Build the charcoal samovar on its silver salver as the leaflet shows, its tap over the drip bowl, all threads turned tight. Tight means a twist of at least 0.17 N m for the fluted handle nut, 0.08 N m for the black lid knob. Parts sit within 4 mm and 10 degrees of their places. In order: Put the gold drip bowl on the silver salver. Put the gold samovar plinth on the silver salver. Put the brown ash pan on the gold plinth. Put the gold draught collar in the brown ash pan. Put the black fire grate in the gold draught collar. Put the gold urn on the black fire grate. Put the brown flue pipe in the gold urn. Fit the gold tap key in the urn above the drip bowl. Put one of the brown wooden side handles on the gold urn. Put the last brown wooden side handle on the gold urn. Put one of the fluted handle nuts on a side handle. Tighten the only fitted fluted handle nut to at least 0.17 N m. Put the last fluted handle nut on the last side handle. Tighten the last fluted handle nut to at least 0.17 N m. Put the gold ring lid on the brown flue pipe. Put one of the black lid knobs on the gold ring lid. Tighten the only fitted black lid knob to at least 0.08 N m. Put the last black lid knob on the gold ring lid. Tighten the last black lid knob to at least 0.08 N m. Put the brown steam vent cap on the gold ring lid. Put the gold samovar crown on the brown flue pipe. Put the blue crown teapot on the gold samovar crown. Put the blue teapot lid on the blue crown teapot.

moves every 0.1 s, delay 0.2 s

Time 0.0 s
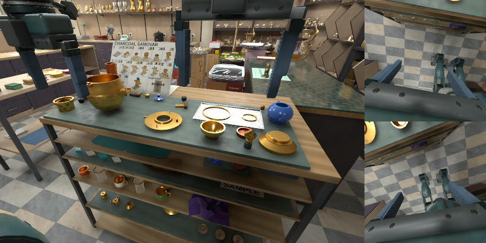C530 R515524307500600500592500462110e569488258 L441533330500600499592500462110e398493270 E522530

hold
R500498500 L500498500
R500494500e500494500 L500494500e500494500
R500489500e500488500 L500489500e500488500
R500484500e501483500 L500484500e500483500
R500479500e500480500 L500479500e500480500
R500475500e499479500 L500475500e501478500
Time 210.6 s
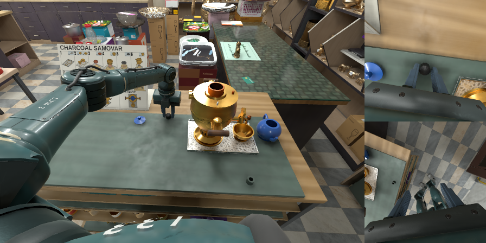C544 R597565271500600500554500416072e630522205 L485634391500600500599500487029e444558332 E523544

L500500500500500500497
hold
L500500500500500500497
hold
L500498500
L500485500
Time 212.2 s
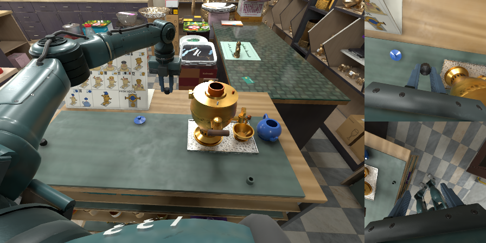C544 R597564271500600500554500416072e630522205 L485596391500600500599500489024e438542333 E523544

L521464479500478500500
L527472473500472500500
L531479469500467500500
L533484465500464500500e507490499
L535487463501462499500e509487499
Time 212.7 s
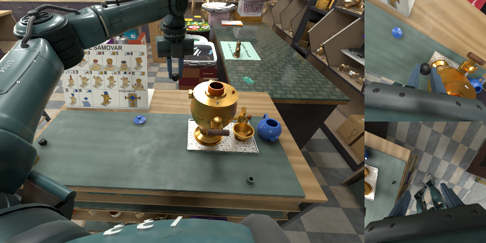C544 R597564271500600500554500416072e630522205 L496577380500600500596500529024e439532332 E523544

L535489463501461499500
L536490463500460499500
L536490463500460499500
L533491465500463499500
L525498473500471499500e516492498
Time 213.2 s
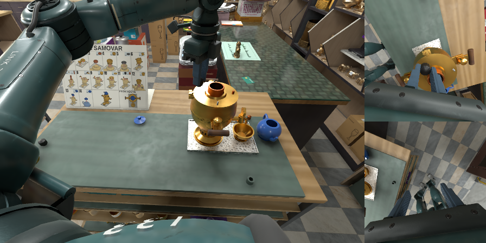C544 R597565271500600500554500416072e630522205 L515570360499600501552500585024e446526332 E523544

L516505483500481499500
L508505492499491500500
L502502498499497500500
hold
hold
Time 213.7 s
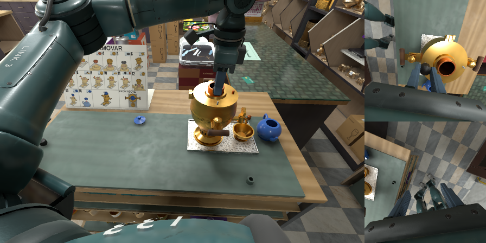C544 R597564271500600500554500416072e630522205 L525570349499600500516500599024e454524331 E523544

L502505500
L504511500
L505513500
L504511500
L502508500
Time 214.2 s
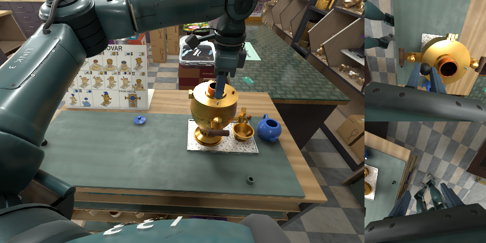C544 R597564271500600500554500416072e630522205 L526573349499600500516500599024e454525331 E523544

L500507500
L499506500
L499505500
L500506500
L500508501
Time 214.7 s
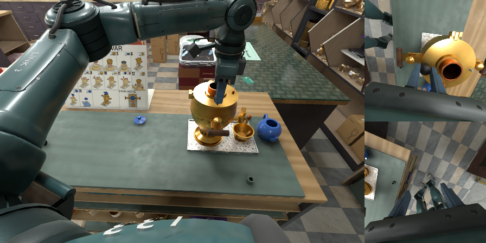C544 R597564271500600500554500416072e630522205 L527577349499600500516500599024e455527332 E523544

L500506501
hold
hold
L500503500500518500500
L500503500500537500500
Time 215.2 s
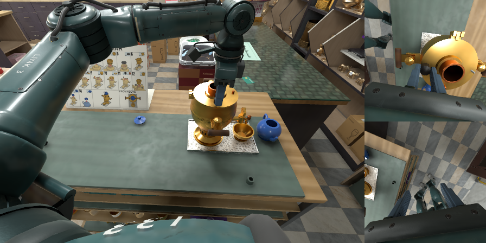C544 R597564271500600500554500416072e630522205 L527579349500600500516500599024e455528332 E523544

L500503500500548501500e499501500
L500503500500553501500
L500503501500555501500
L500503501500556501500
L500503501500556501500
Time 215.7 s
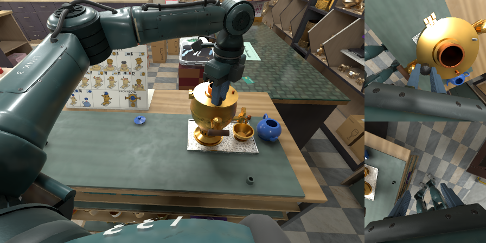C544 R597564271500600500554500416072e630522205 L527579349500600500580500560024e455529332 E523544

L501503500500556501500e499501500
L501503500500556501500
L501503501499557501500
L501503501499557501500
L501502500500556501500
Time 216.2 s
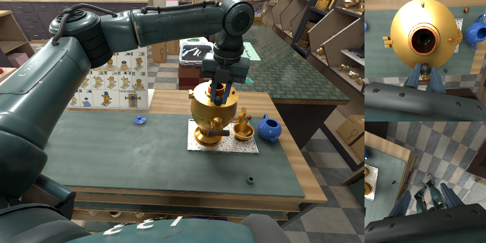C544 R597564271500600500554500416072e631522205 L527579349501600501591500459024e454531333 E523544

L501502500500556501500e500501500
L500502500500556501500
L500502500500556501500
L501502500500556501500
L501502500500556501500e502501500
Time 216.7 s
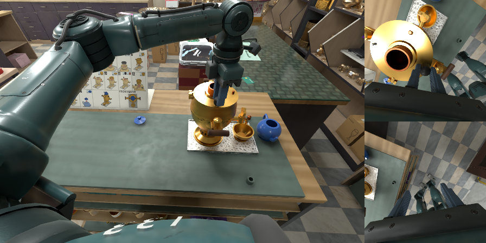C544 R597565271500600500554500416072e630522205 L527580349501600500509500400023e454533333 E523544

L500502500500557501500
L500502500500557501500
L500502500500556501500
L500502500500556501500e501500500
L501502500500556501500
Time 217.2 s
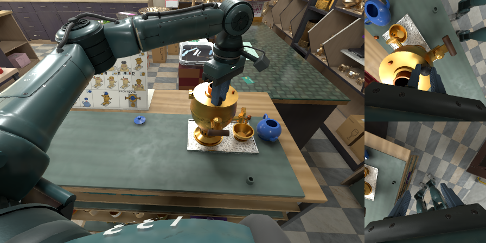C544 R597565271500600500554500416072e630522205 L527580349500600500417500444023e455535333 E523544

L501502500500556501500
L500502500500556501500
L500502500500556501500e500500500
L500502500500555501500
L500502500500550501500
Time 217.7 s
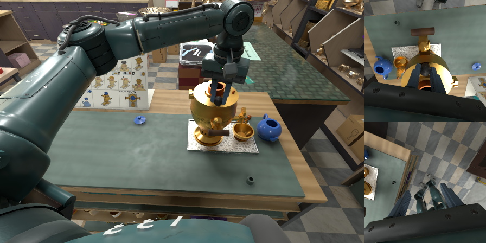C544 R597564271500600500554500416072e630522205 L527580349500600500410500544023e455536333 E523544

L501502500500541501500
L501502500500524501500
hold
L500502500500502500500
hold
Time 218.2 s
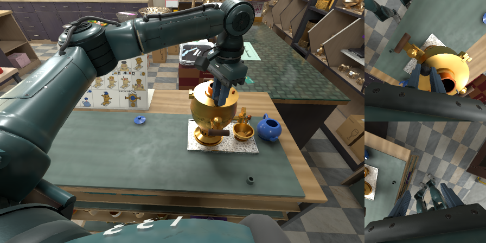C544 R597564271500600500554500416072e630522205 L527580349500600500460500591023e455536333 E523544

hold
L501502500500483500509e502497500
L501502500500465500500
L500500500500454499500
L500499499500449499500
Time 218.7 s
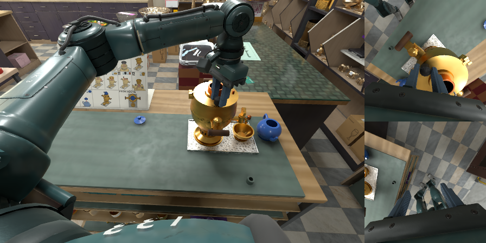C544 R597564271500600500554500416072e630522205 L527580349500600500445500583032e455536333 E523544

L500499500500447499500e501497500
L500500500500447500500
L500500500500447500500
L500500500500447499500e500497500
L500500500500447499500
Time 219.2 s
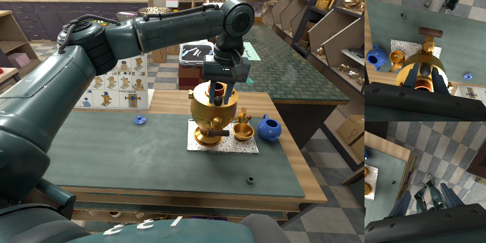C544 R597565271500600500554500416072e630522205 L527580349500600500400500501032e455535333 E523544

L500500500500447499500
L500501500500447499500e500497500
L500500500500447500500
L500500500500447500500
L500500500501447499500
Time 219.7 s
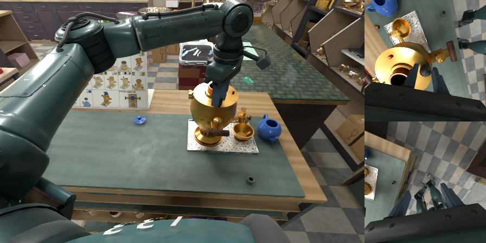C544 R597565271500600500554500416072e630522205 L527580349500600500447500415032e455534333 E523544

L500500500501447499500e500497500
L500500500500446499500
L500499500500447499500e499494499
L500500500500447499500
L500500500500446499500
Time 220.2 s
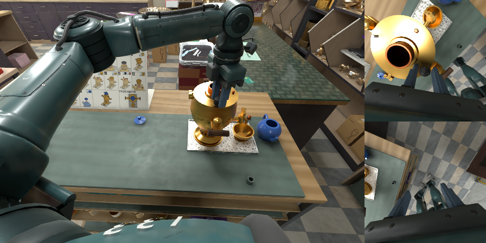C544 R597565271500600500554500416072e630522205 L527580349500600500544500410032e455534333 E523544

L500500500500447499500
L500500500500447499500e501497500
L500500500500446499500
L500500500500446499500e499494499
L500501500500447499500
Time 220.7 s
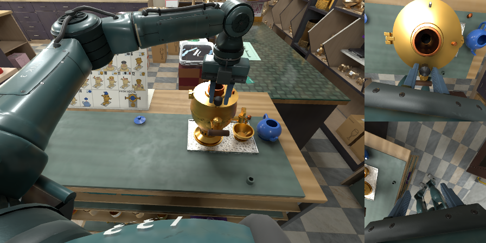C544 R597565271500600500554500416072e630522205 L527580349500600501600500491032e455532333 E523544

L500500500500447499500
L500500500500448499500
L500500500500453500500
L500500500500461500500e500495499
L500500500500477499500
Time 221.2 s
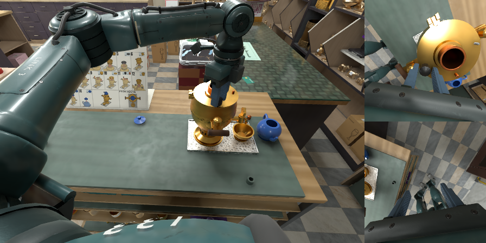C544 R597565271500600500554500416072e630522205 L527580349500600500562500579032e455530332 E523544

hold
L499500500500499500500
hold
hold
L500500500500501500489
hold
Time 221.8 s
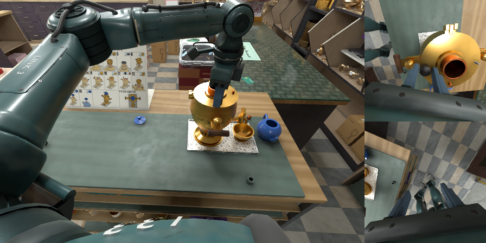C544 R597565271500600500554500416072e630522205 L527580349500600500537500593032e454529332 E523544

L500500500500500500500
hold
L500500500500503500497
L500500500500517500500
L500500500500533501500
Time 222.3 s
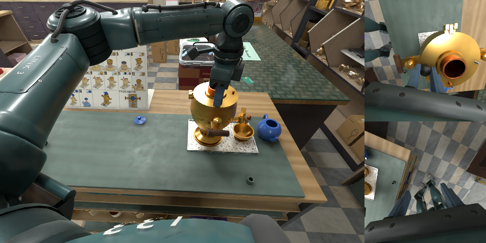C544 R597565271500600500554500416072e630522205 L527580349500600500538500593023e454529332 E523544

L500500500500544501500
L501500500500550501500e500502500
L500500500500553501500
L500500500500554501500
L500500500499554501500e499502500
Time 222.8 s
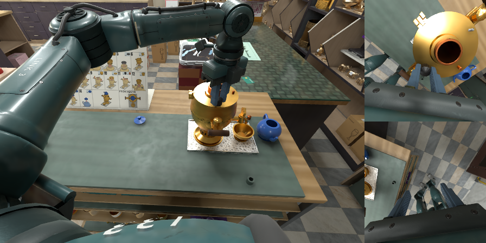C544 R597565271500600500554500416072e630522205 L527580349500600501590500543023e454531332 E523544

L500500500500553501500
L500500500500553501500
L500500500500554501500
L500500500500554501500e501499500
L500500499500553502500
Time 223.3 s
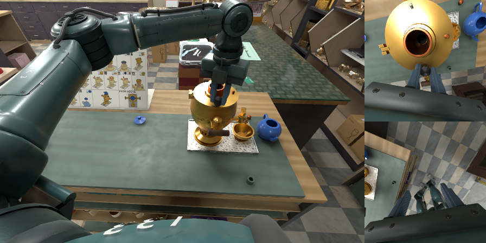C544 R597564271500600500554500416072e630522205 L527580349501600500584499446023e454532333 E523544

L500500499500553502500
L501500500500553501500
L500500500500553500500
L500500500500553501500e501501500
L500500500500553501500
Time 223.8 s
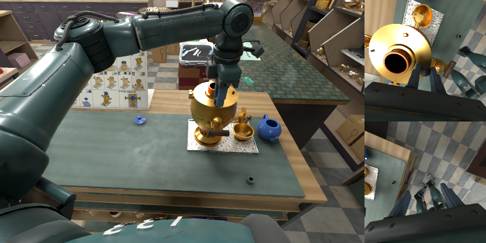C544 R597565271500600500554500416072e630522205 L527580349501600500498500400023e455534333 E523544

L500500500500553501500
L500500500500554501500e501501500
L500500500500554501500
L500500500500553501500
L500500500500553501500e501500500
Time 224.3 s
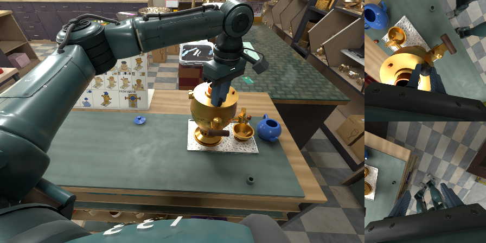C544 R597565271500600500554500416072e630522205 L527580349500600500414500450023e455535333 E523544

L500500500500553501500
L500500500500554501500
L500500500500554501500e501500500
L500500500500552501500
L500500500500546501500
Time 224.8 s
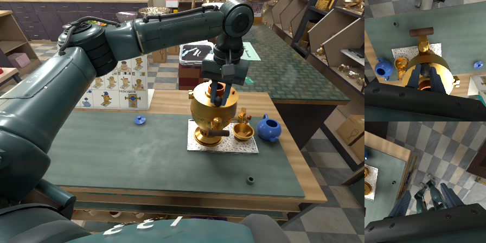C544 R597565271500600500554500416072e630522205 L527580349500600500412500548023e455536333 E523544

L500500500500539501500
L500500500500523501500
hold
L500500500500501500500
hold
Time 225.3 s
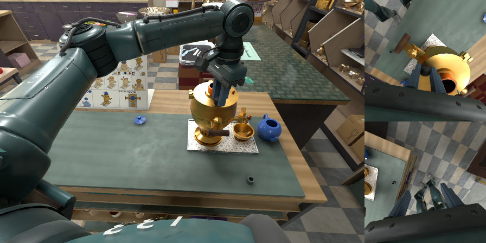C544 R597564271500600500554500416072e630522205 L527580349500600500460500592023e455537333 E523544

hold
L500500500500483500509e501497500
L500500500500464500500
L500500500501454500500
L500500500501449500500e501498500
L500500500500447499500
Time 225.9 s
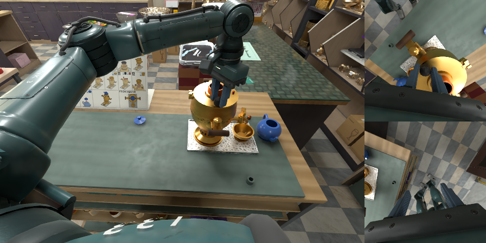C544 R597565271500600500554500416072e630522205 L527580349500600500438500578032e455536333 E523544

L500500500500447499500e500498500
L500501500500446499500
L500500500500446499500e500497500
L500500500500447499500
L500499500500446499500
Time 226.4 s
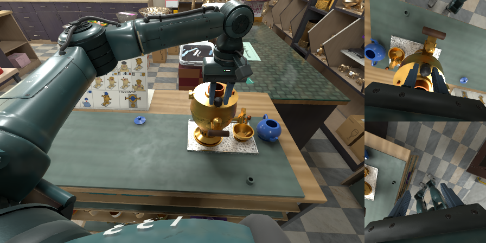C544 R597565271500600500554500416072e630522205 L527581349500600500401500490032e455536333 E523544

L500500500500446500500e499497499
L500500500500447500500
L500500500500447499500
L500499500501447499500e499496500
L500500500500446500500
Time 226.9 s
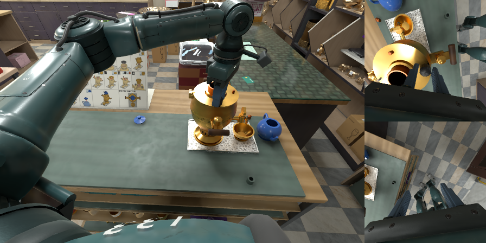C544 R597564271500600500554500416072e630522205 L527580349500600499457500410032e455534333 E523544

L501500500500446499500
L500501500500446499500e500498500
L500500500500446499500
L500500500500447499500
L500500500500447499500e499495499
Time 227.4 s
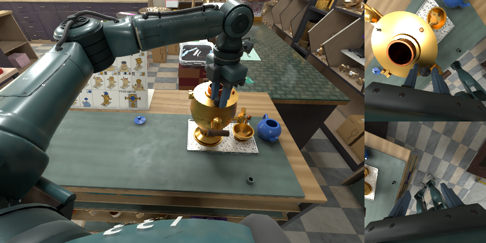C544 R597565271500600500554500416072e630522205 L527581349500600500555500417032e454533333 E523544

L500500500500446500500
L500499500500447500500
L500500500500453499500
L499500500500461499500
L499500500500477500500
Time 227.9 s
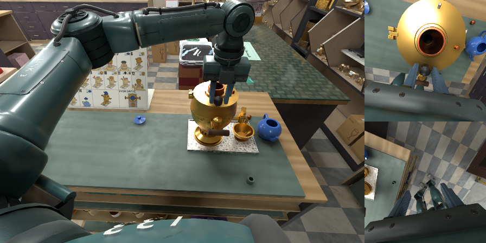C544 R597564271500600500554500416072e630522205 L527580349500600500600500503032e455531333 E523544

L500500500
L501500500500499500500
Le499495499
hold
L500500500
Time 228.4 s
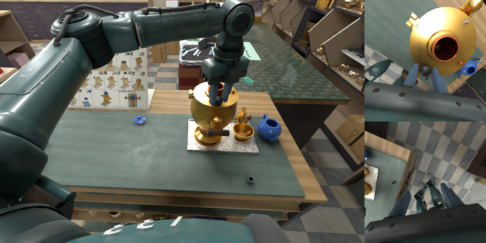C544 R597564271500600500554500416072e630522205 L527580349500600500592500540032e455531333 E523544

L500500500500500500489
hold
L500500500
hold
L500500500500503500500
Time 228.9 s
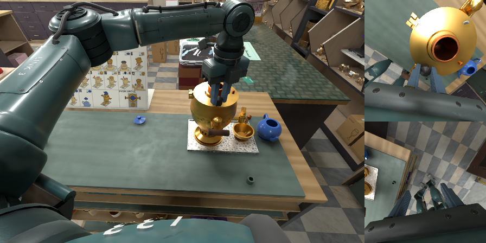C544 R597564271500600500554500416072e630522205 L527580349500600500592500540024e455530332 E523544

L500500500500518500496
L500500500500534500500
L500500500500545500500
L500500500500551501500
L500500500500553501500e499501500
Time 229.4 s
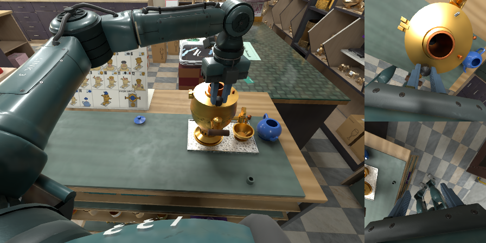C544 R597564271500600500554500416072e630522205 L527580349500600500599500514023e455531333 E523544

L500500500500553501500
L500500500500554501500
L500500500500553501500
L500500500500553501500e501500500
L500500500500554501500
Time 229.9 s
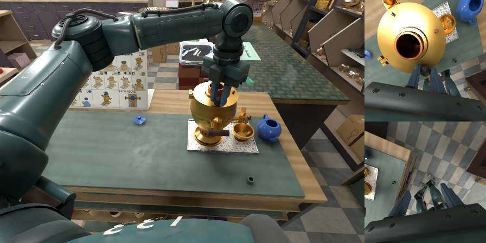C544 R597564271500600500554500416072e630522205 L527580349501600500565499424023e454533333 E523544

L500500500500554501500
L500500500500554501500
L500500500500553501500e501501500
L500500499500554501500
L500500499500554501500
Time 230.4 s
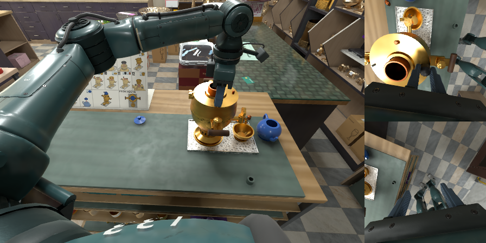C544 R597565271500600500554500416072e630522205 L527580349500600499469500405023e455535333 E523544

L500500500500554501500e501500500
L500500500500554501500
L500500500500553501500
L500500500500553501500e501500500
L500500500500554501500
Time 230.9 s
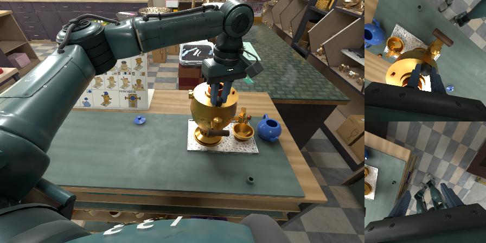C544 R597565271500600500554500416072e630522205 L527580349500600500403500477023e455535333 E523544

L500500500500554501500
L500500500500553501500
L500500500500547501500e501499500
L500500500500539501500
L500500500500523501500
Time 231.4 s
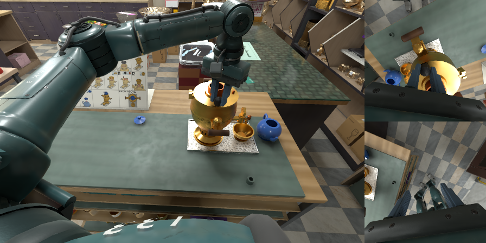C544 R597564271500600500554500416072e630522205 L527580349500600500430500571023e455536333 E523544

L500500500500508500500
hold
hold
L500500500500483500510
L500500500500464500509
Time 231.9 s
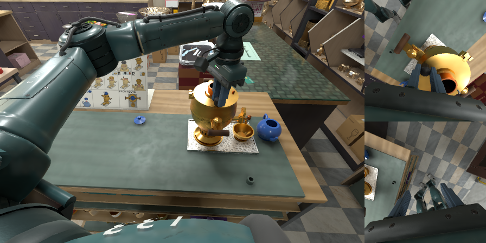C544 R597565271500600500554500416072e630522205 L527580349500600500461500592023e455536333 E523544

L500500500500454499500e500496500
L500500500501449499500
L500500500501447500500
L500500500500447499500
L500500500500446499500e500497500
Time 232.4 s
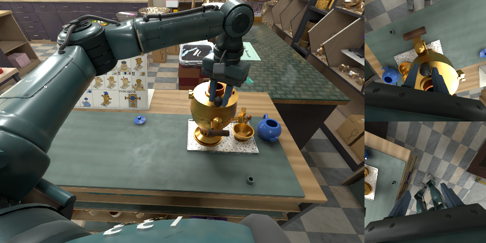C544 R597565271500600500554500416072e630522205 L527580349500600500413500549032e455536333 E523544

L500500500500446499500
L500500500500447499500
L500501500500447499500e500498500
L500500500500446500500
L500499500500446500500
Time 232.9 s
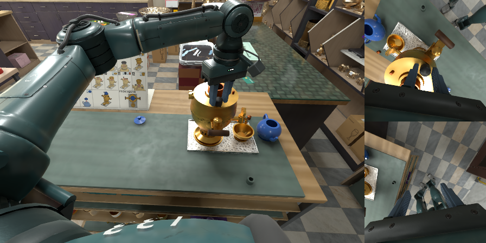C544 R597565271500600500554500416072e630522205 L527581349500600500413500451032e455535333 E523544

L500500500500446499500e500497500
L500501500500447499500
L500500500500447499500
L500500500500446499500e501497500
L500500500500446499500
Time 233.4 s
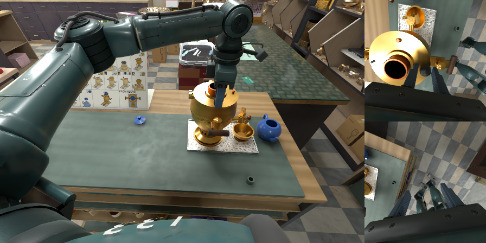C544 R597565271500600500554500416072e630522205 L527581349500600500497500400032e455534333 E523544

L500499500500446499500
L500500500500447500500e500496499
L500500500500447500500
L500500500500446499500
L500500500500447499500
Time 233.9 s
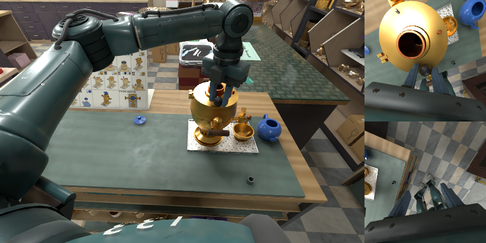C544 R597564271500600500554500416072e630522205 L527580349500600500584500445032e455532333 E523544

L500500500500453499500e501497500
L500500500500461500500
L500500500500477500500
L500500500
hold
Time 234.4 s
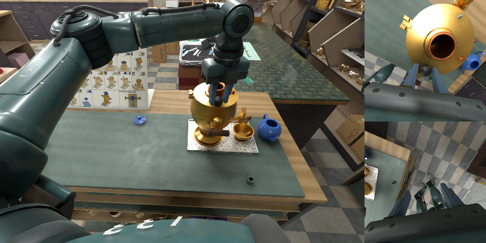C544 R597564271500600500554500416072e630522205 L527580349500600500594500533032e455531333 E523544

hold
L500500500500500500497
hold
L500500500500500500497
hold
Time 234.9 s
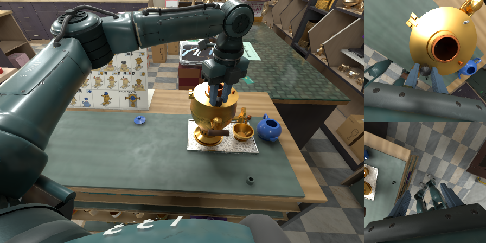C544 R597565271500600500554500416072e630522205 L527580349500600500592500539029e455531333 E523544

L500500500500500500497
hold
L500500500500500500497
hold
L500500500500509500500
L500500500500524500500
